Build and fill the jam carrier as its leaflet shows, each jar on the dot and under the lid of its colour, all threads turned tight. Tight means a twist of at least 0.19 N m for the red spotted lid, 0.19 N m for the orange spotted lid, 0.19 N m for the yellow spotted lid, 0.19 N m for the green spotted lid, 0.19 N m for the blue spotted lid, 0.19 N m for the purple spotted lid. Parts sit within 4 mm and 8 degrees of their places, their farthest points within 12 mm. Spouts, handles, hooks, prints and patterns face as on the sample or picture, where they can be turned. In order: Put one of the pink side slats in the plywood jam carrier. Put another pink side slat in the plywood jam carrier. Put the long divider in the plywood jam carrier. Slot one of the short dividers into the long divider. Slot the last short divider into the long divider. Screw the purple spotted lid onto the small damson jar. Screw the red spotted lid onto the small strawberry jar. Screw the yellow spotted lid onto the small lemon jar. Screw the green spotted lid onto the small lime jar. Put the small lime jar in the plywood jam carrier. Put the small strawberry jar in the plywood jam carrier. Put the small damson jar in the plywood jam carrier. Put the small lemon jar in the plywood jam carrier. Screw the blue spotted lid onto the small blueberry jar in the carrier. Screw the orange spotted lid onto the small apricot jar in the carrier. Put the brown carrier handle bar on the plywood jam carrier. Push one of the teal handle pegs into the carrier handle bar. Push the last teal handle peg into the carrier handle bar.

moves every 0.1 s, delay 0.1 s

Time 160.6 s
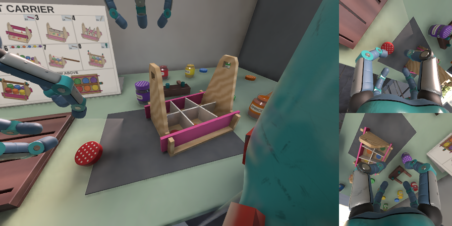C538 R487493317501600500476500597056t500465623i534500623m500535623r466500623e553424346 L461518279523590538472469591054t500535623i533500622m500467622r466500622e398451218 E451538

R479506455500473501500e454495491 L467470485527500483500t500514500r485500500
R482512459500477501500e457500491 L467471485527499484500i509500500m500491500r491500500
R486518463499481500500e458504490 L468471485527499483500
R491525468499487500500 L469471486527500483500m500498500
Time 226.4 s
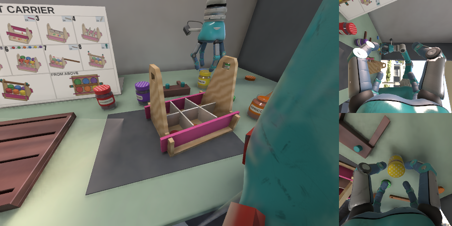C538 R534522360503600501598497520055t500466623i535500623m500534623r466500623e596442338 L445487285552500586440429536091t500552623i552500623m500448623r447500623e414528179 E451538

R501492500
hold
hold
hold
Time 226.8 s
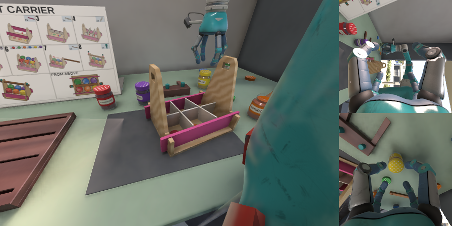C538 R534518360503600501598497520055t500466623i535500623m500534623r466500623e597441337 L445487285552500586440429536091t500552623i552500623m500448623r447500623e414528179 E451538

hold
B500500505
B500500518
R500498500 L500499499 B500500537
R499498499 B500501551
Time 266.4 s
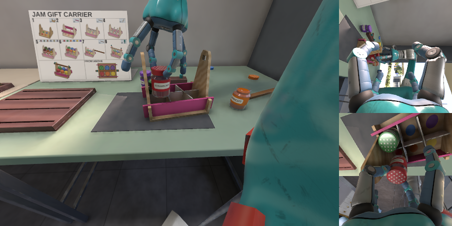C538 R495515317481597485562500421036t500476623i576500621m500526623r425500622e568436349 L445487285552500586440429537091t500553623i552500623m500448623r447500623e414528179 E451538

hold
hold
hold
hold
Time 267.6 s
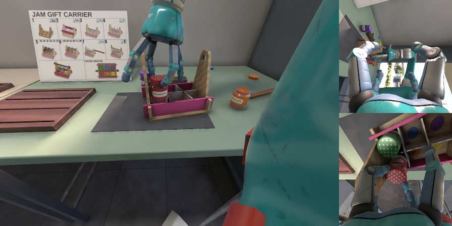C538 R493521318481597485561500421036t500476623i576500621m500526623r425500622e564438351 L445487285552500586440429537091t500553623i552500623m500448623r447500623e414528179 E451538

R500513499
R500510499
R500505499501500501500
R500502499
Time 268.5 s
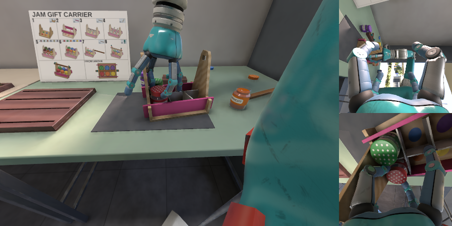C538 R493527318480597486561501421038t500476623i576500621m500527623r425500622e561442352 L445487285552500586440429536091t500553623i552500623m500448623r447500623e414528179 E451538

Rt500504499m500494499
Rt500499500m500501500
Rt500498500m500502500
Rt500498500m500502500
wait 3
R500498499m500499500
R500493499
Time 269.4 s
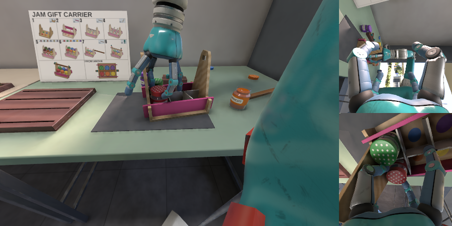C538 R493527318480597486561501421042t500473623i576500621m500529623r425500622e562442352 L445487285552500586440429536091t500553623i552500623m500448623r447500623e414528179 E451538

R500485500
R500473500t500499500i501500499r499500499
R501464502500498500500t500496500i504500498m500502500r496500498e513483492
R504463512500488499500t500494500i510500495m500505500r489500494
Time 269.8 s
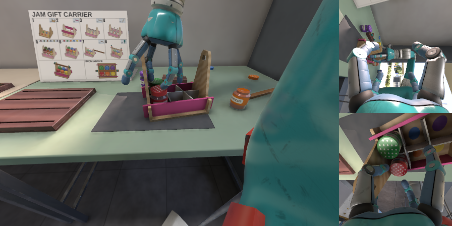C538 R493519318480597486561501421042t500473623i576500621m500528623r424500622e564439351 L445487285552500586440429537091t500553623i552500623m500448623r447500623e414528179 E451538

R505467525500477499500t500495500i514500492r488500493
R503479537500467500500t500497500i511500493r489500493e512508500
R500490545500460500500i509500493r491500494e501520507
R493499551500454500500t500499500i507500495r493500495e483522511
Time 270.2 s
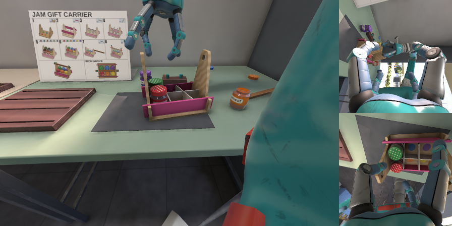C538 R494507331487597481586501450053t500467623i590500614m500533623r412500614e570437349 L445487285552500586440429536091t500553623i552500623m500448623r447500623e414528180 E451538

R483506552500450500500r494500495
R473513548501448500500i503500498
R467519541501448500500
R470523529501456500500
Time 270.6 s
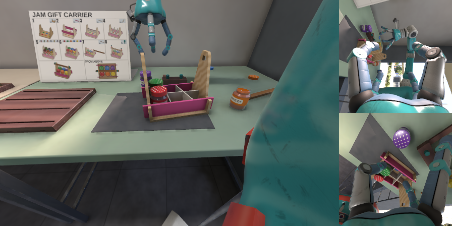C538 R486511352505597477598500521054t500466623i596500609m500533623r405500609e557446354 L445487285551500586440429536091t500553623i552500623m500448623r447500623e414528179 E451538

R477524518501467501500r499500499
R486520509501480501500
R495515503501491500500
R500508500
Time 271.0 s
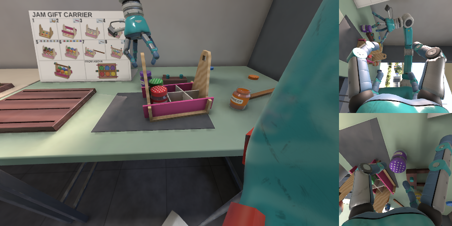C538 R477521359513597481580500560054t500466623i596500609m500533623r404500608e540454354 L445487285552500586440429536091t500553623i552500623m500448623r447500623e414528179 E451538

R501502499
hold
hold
R500500499
R500501499500498501500
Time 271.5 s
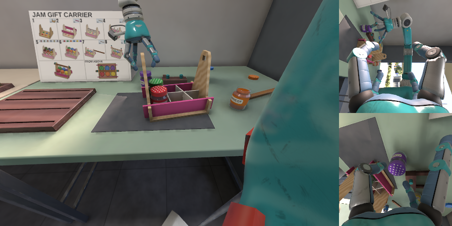C538 R478523359514597482580500560054t500466623i596500609m500533623r404500608e539455354 L445487285552500586440429536091t500553623i552500623m500448623r447500623e414528179 E451538

R501504499500496501500
R501506498501496500500
R501508498501497500500
R501509498500498500500t500504500m500496500
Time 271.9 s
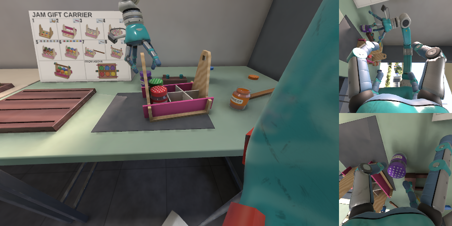C538 R477526359514598483577500564054t500466623i596500609m500533623r404500608e539456354 L445487285552500586440429537091t500553623i552500623m500448623r447500623e414528179 E451538

R501507499t500505500m500495500
R501504500t500505500m500495500
Rt500505500m500495500
Rt500505500m500495500
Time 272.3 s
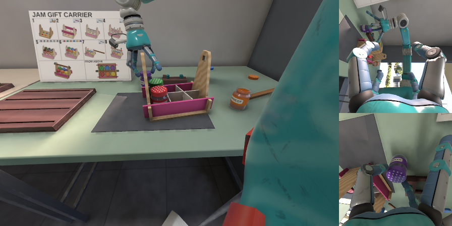C538 R478529359514598483576500565044t500472623i596500609m500529623r404500608e539458355 L445487285552500586440429537091t500553623i552500623m500448623r447500623e414528179 E451538

Rt500505500m500495500
Rt500503499m500496499
Rt500508496i498500502m500488495r501500502
Rt500513494i495500504m500480491r503500503
Rt500515493i493500505m500478490r505500504
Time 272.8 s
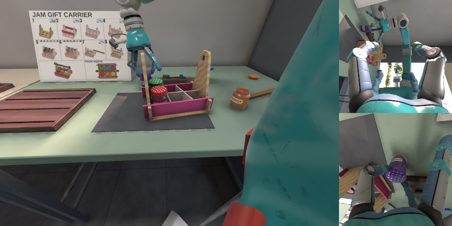C538 R478529359514598483576500565038t500475623i596500609m500526623r404500608e539458355 L445487285552500586440429537091t500553623i552500623m500448623r447500623e414528179 E451538

Rt500515494i495500504r505500504
R500493499500499500500i495500504r505500504
R502486498500498500500i494500504r505500504
R508478494500490500500r506500504e507486500
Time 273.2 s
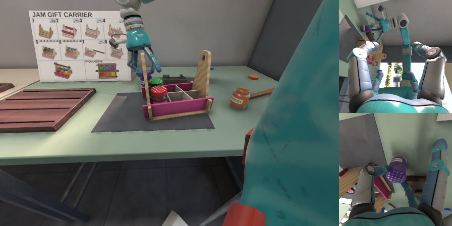C538 R478528358514598483575500566037t500476623i589500614m500525623r409500613e539458355 L445487285552500586440429537091t500553623i552500623m500448623r447500623e414528179 E451538

R517471489500480500500i495500503r506500504e515480500 Le500501500
R529470481500468500500i494500503r506500504
R540475474499458500500i494500503r506500503
R544478472499455500500r506500503
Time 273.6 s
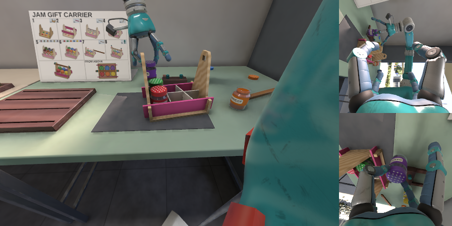C538 R485518354519598489553500585037t500476623i582500619m500525623r416500618e546450355 L445487285552500586439429537091t500553623i552500623m500448623r447500623e414528179 E451538

R546483471499454499500i495500502r505500503
R542488472499454499500r505500502
R537493475499457500500
R528499481499466500500e524494494
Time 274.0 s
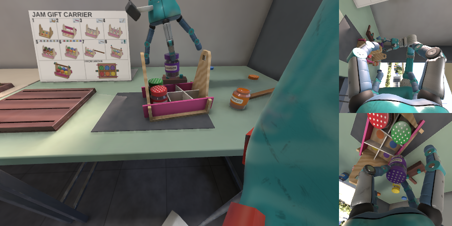C538 R504511342522597503486500599037t500476623i576500621m500525623r422500621e562445353 L445487285552500586440429537091t500553623i552500623m500448623r447500623e414528179 E451538

R520504487499477499500e515496496
R510507493500488499500
R503508498
R501505499
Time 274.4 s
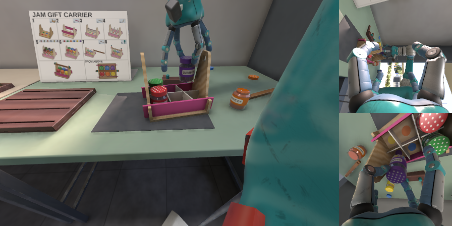C538 R513513337520597511451500587037t500476623i575500622m500525623r425500622e570444351 L445487285552500586440429536091t500553623i552500623m500448623r447500623e414528179 E451538

hold
hold
hold
R500498500
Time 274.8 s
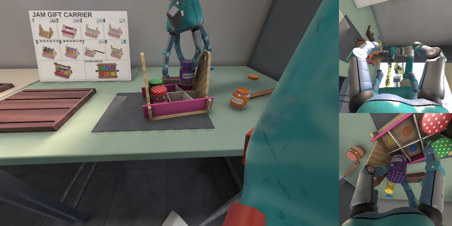C538 R514514337520597511450500587037t500476623i575500622m500525623r425500622e569444351 L445487285552500586440429537091t500553623i552500623m500448623r447500623e414528179 E451538

hold
hold
R501499500
R502501500500500501500
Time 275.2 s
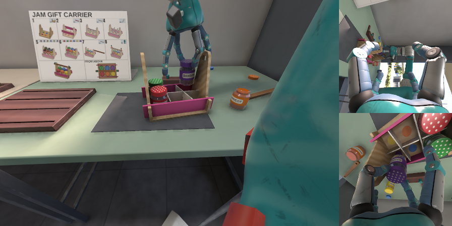C538 R513514337520597511451500587037t500476623i575500622m500525623r425500622e569444351 L445487285552500586440429536091t500553623i552500623m500448623r447500623e414528179 E451538

R504503500
R505505500
R503509500
R502513500
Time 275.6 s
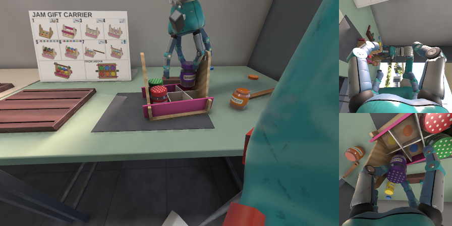C538 R515516337519597511451500587037t500476623i575500622m500525623r425500622e571445351 L445487285552500586440429536091t500553623i552500623m500448623r447500623e414528179 E451538

R501515500
R501516500
R501513499
R501510499
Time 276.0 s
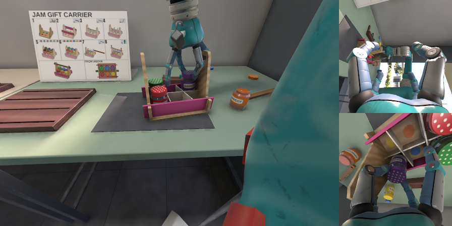C538 R515523337519597511451500587037t500476623i575500622m500525623r425500622e570448352 L445487285552500586440429537091t500553623i552500623m500448623r447500623e414528179 E451538

R500506500
R500503500
hold
R501499499
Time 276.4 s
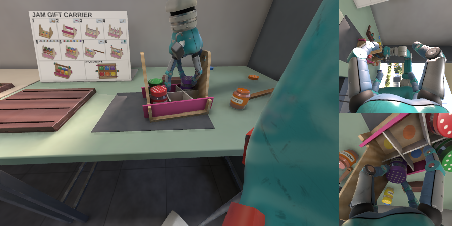C538 R515527337519597511451500587036t500476623i575500622m500525623r425500622e569450353 L445487285552500586440429536091t500553623i552500623m500448623r447500623e414528179 E451538

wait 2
Rt500507497m500489496
Rt500499500m500499500
Rt500498500m500501500
R501500500t500498500m500503500
Rt500498500
Ri501500499r499500499
R501497499i503500499r497500499
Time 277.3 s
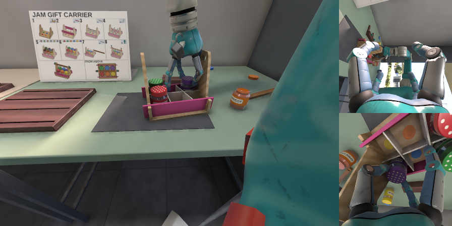C538 R515527337519598511451500587043t500472623i576500621m500528623r425500622e569450353 L445487285552500586440429536091t500553623i552500623m500448623r447500623e414528179 E451538

R500491499i503500499
R500481500i507500497r493500497
R500470500t500499500i509500495r491500495
R500460501500504501500t500495500i511500493m500504500r489500493
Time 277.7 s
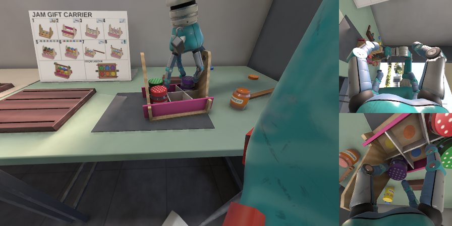C538 R515523337519597511451500587044t500472623i580500620m500529623r421500620e570448352 L445487285552500586440429537091t500553623i552500623m500448623r447500623e414528179 E451538

R501451503499511502500i511500492r489500493
R505449508499521504500i509500493m500504500r492500494
R508453514498533507500i506500495r494500495
R513465522499542510500i504500497r496500496
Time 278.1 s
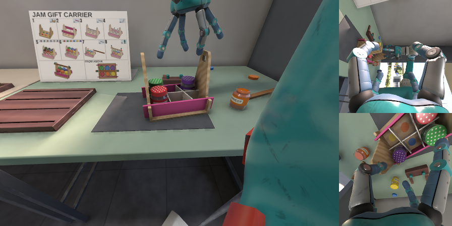C538 R516504339517598507466499594052t500467623i592500612m500532623r408500612e577441348 L445487285552500586440429536091t500553623i552500623m500448623r447500623e414528179 E451538

R517481529500546511500
R521498535502549511500
R523514539505549511500
R525525541507550510500
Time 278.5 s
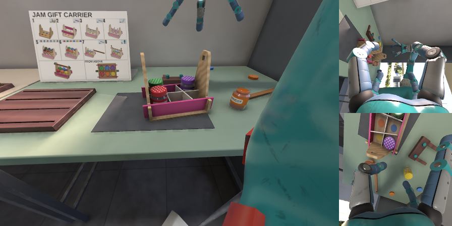C538 R522495351502600499533500594054t500467623i596500608m500534623r405500609e592439340 L445487285552500586440429536091t500553623i552500623m500448623r447500623e414528179 E451538

R523531538508549508500
R521534535509547506500
R518534530510544505500
R515531524509536503500
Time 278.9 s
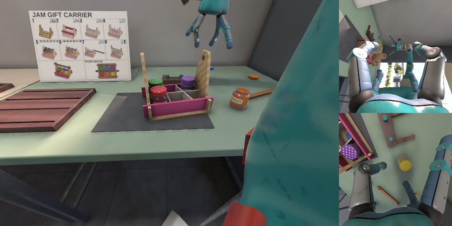C538 R532508368494599513588500547054t500467623i596500609m500534623r404500608e600440334 L445487285552500586440429537091t500553623i552500623m500448623r447500623e414528179 E451538

R511527517506524501500
R506520510504514501500
R502514504
R501507500
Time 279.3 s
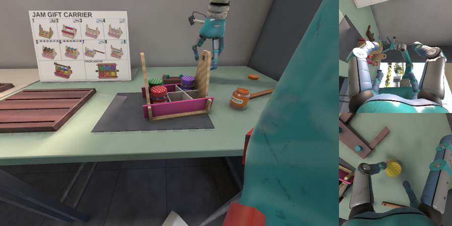C538 R537521377498597524600500509054t500467623i596500609m500534623r404500608e599442336 L445487285552500586440429537091t500553623i552500623m500448623r447500623e414528179 E451538

hold
hold
hold
R500500500
R500503500
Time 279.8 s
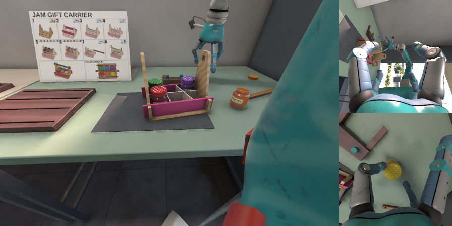C538 R537523377498597525600500508054t500467623i596500609m500534623r404500608e599442337 L445487285552500586440429536091t500553623i552500623m500448623r447500623e414528179 E451538

R500506499
R500508499
R500509499500501499500
R500508500t500504500m500496500r499500500
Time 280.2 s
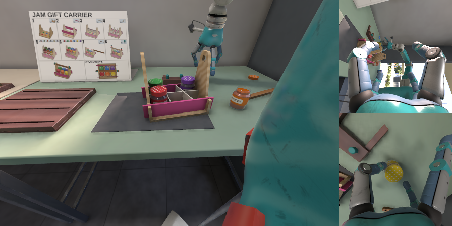C538 R537526377498597525600500508054t500467623i596500609m500534623r404500608e598443338 L445487285552500586440429536091t500553623i552500623m500448623r447500623e414528179 E451538

R501506500m500495500
R501503499t500505500
R500501499t500505500m500495500
Rt500505500m500495500
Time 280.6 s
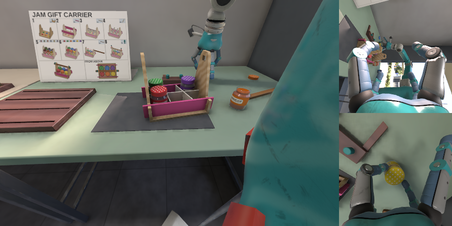C538 R537529377499597524600499507043t500472623i596500609m500529623r403500608e596444339 L445487285552500586440429536091t500553623i552500623m500448623r447500623e414528179 E451538

Rt500505500m500495500
Rt500502499m500497499
Rt500507497i498500501m500488496r502500502
Rt500513494i495500504m500481491r505500504
Rt500514494i495500504m500479490r507500505
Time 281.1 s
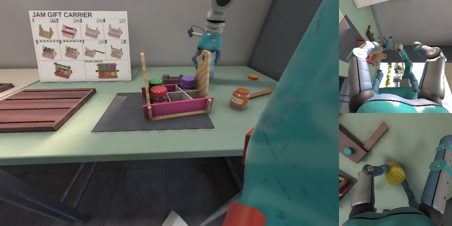C538 R537529377499597524600499507039t500475623i595500609m500527623r404500609e596444339 L445487285552500586440429536091t500553623i552500623m500448623r447500623e414528179 E451538

R500497500t500515494i495500504m500479491r505500504
R500492500i495500504r505500504
R498485499500501500500i495500504r506500504
R489476496500507500500i494500504
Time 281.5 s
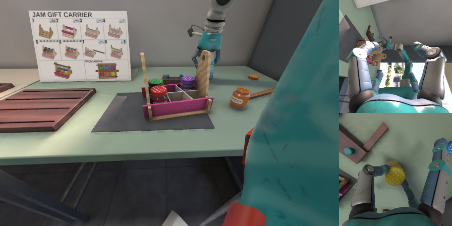C538 R537528377499597524600499507037t500475623i590500614m500525622r410500614e597444339 L445487285552500586440429537091t500553623i552500623m500448623r447500623e414528179 E451538

R479468493500515500500i494500504r506500504
R466467487500525500500i495500503r506500503
R457469479500534500500i495500503r506500503
R455472471500540500500
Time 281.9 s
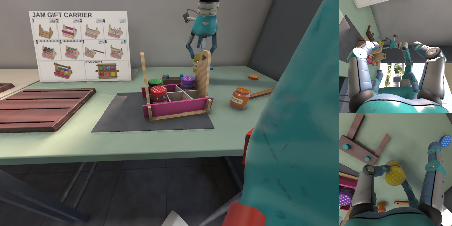C538 R528516374504597524599500485037t500476623i583500618m500526623r418500619e592444342 L445487285552500586440429536091t500553623i552500623m500448623r447500623e414528179 E451538

R459475463500543500500r505500502e453502521
R469480455500543499500e458498515
R479483449501543499500
R492489444501544500500
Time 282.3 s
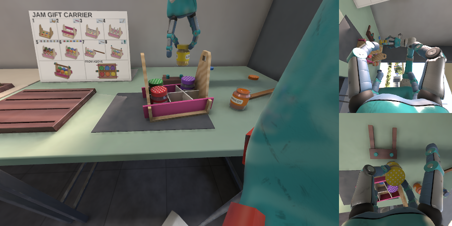C538 R511506358517597517572499431037t500476623i580500620m500526623r424500621e574445350 L445487285552500586440429536091t500553623i552500623m500448623r447500623e414528179 E451538

R504494443500543500500
R515502446500541500500
R521509452500537500500
R519517466500528500500
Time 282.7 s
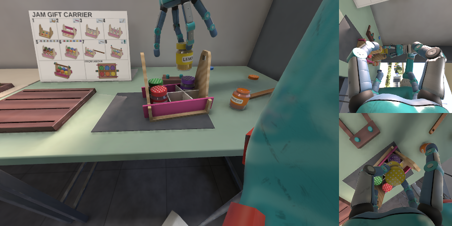C538 R511504334524597504517500401037t500476623i580500620m500526623r425500622e567444352 L445487285552500586440429536091t500553623i552500623m500448623r447500623e414528179 E451538

R514521478500519500500
R507518490499509501500
R503512497499503501500e502503500
R501505499e499499500
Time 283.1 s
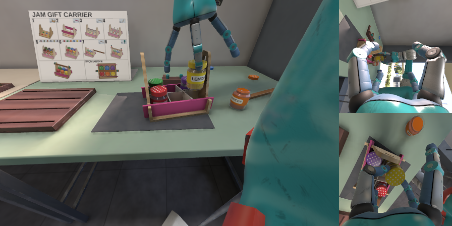C538 R517513323523597497487500401037t500476623i580500620m500526623r425500622e570447352 L445487285552500586440429537091t500553623i552500623m500448623r447500623e414528179 E451538

hold
hold
hold
hold
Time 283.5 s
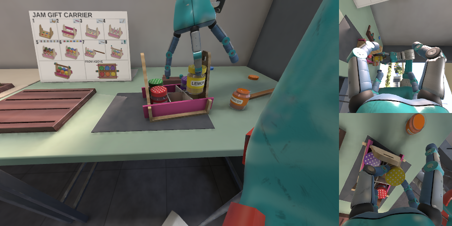C538 R517515323523597496487499401037t500476623i580500620m500526623r425500622e570446352 L445487285552500586440429536091t500553623i552500623m500448623r447500623e414528179 E451538

hold
hold
R501499500
R501501501501500499500
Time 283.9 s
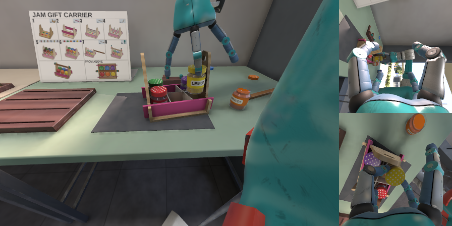C538 R517514323523597496487499401037t500476623i580500620m500526623r425500622e570446352 L445487285552500586440429537091t500553623i552500623m500448623r447500623e414528179 E451538

R501503502
R501506502
R502510501
R502513499
